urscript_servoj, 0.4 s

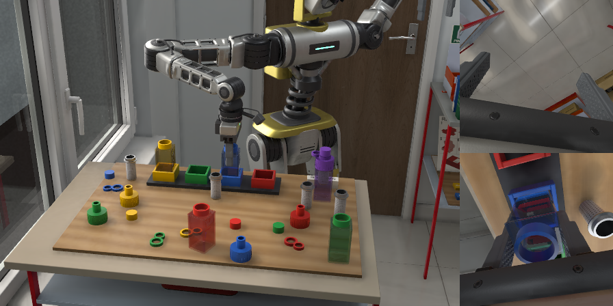R joints 85 110 -96 135 -96 81 -28, 232 -405 100, 0 0 -100, 80 -60 0, 50. L joints 9 137 26 103 -33 105 -151, 277 293 455, 0 0 -100, 0 100 0, 110. Torso joints 475. Base. Camera 1627 -1169 847, -80 43 -42, 48 88 0
servoj([1.4807, 1.9233, -1.6692, 2.3568, -1.6787, 1.4213, -0.4844]) # right
rq_move(139) # right
servoj([0.1606, 2.3994, 0.4516, 1.8042, -0.5812, 1.8282, -2.6354]) # left
rq_move(0) # left
set_torso([0.475])
set_base([0.000, 0.000, 0.0000])

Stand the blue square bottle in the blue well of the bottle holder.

servoj([1.4760, 1.9223, -1.6752, 2.3560, -1.6859, 1.4117, -0.4830]) # right
rq_move(148) # right
set_base([0.000, 0.000, 0.0004])
